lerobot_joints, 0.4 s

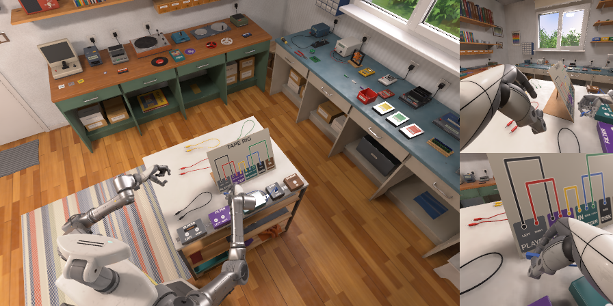R joints 39 15 -25 76 55 -58 21, 728 -11 48, -21 58 -79, 94 33 0, 0, tips 18 41 122, 19 59 123, 7 48 68, -11 46 60. L joints 3 46 -9 139 30 -53 63, 561 252 250, 38 -60 -70, -92 -15 -37, 14, tips 16 -29 122, 18 -72 124, 7 -47 80, -11 -44 71. Torso joints 799. Base. Camera 121 -421 1408, 52 32 -79, 51 -86 -2
{"right_j1.pos": 39.0, "right_j2.pos": 14.6, "right_j3.pos": -25.1, "right_j4.pos": 75.8, "right_j5.pos": 54.7, "right_j6.pos": -58.3, "right_j7.pos": 21.4, "right_grip.pos": 0, "right_thumb_x.pos": 18.1, "right_thumb_y.pos": 40.7, "right_thumb_z.pos": 121.7, "right_index_x.pos": 19.2, "right_index_y.pos": 59.3, "right_index_z.pos": 123.1, "right_middle_x.pos": 7.0, "right_middle_y.pos": 48.3, "right_middle_z.pos": 67.9, "right_ring_x.pos": -11.0, "right_ring_y.pos": 46.4, "right_ring_z.pos": 60.0, "left_j1.pos": 2.9, "left_j2.pos": 45.5, "left_j3.pos": -8.6, "left_j4.pos": 138.8, "left_j5.pos": 29.9, "left_j6.pos": -52.7, "left_j7.pos": 62.9, "left_grip.pos": 14, "left_thumb_x.pos": 16.1, "left_thumb_y.pos": -29.1, "left_thumb_z.pos": 122.2, "left_index_x.pos": 17.7, "left_index_y.pos": -72.4, "left_index_z.pos": 123.6, "left_middle_x.pos": 6.7, "left_middle_y.pos": -47.0, "left_middle_z.pos": 80.2, "left_ring_x.pos": -10.7, "left_ring_y.pos": -43.8, "left_ring_z.pos": 71.4, "t1.pos": 798.9, "forward.pos": 0.0, "left.pos": 0.0, "turn_left.pos": 0.0}

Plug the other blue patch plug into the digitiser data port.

{"right_j1.pos": 38.8, "right_j2.pos": 17.6, "right_j3.pos": -25.4, "right_j4.pos": 82.9, "right_j5.pos": 52.1, "right_j6.pos": -59.7, "right_j7.pos": 20.7, "right_grip.pos": 0, "right_thumb_x.pos": 20.1, "right_thumb_y.pos": 63.7, "right_thumb_z.pos": 110.7, "right_index_x.pos": 24.2, "right_index_y.pos": 37.3, "right_index_z.pos": 109.1, "right_middle_x.pos": 7.0, "right_middle_y.pos": 48.1, "right_middle_z.pos": 68.3, "right_ring_x.pos": -11.0, "right_ring_y.pos": 46.3, "right_ring_z.pos": 60.1, "left_j1.pos": 2.9, "left_j2.pos": 45.7, "left_j3.pos": -8.9, "left_j4.pos": 138.7, "left_j5.pos": 29.9, "left_j6.pos": -52.4, "left_j7.pos": 62.2, "left_grip.pos": 14, "left_thumb_x.pos": 15.8, "left_thumb_y.pos": -29.2, "left_thumb_z.pos": 122.2, "left_index_x.pos": 17.5, "left_index_y.pos": -71.6, "left_index_z.pos": 123.8, "left_middle_x.pos": 7.1, "left_middle_y.pos": -47.5, "left_middle_z.pos": 80.9, "left_ring_x.pos": -10.7, "left_ring_y.pos": -43.8, "left_ring_z.pos": 71.3, "t1.pos": 799.0, "forward.pos": 0.0, "left.pos": 0.1, "turn_left.pos": 0.0}
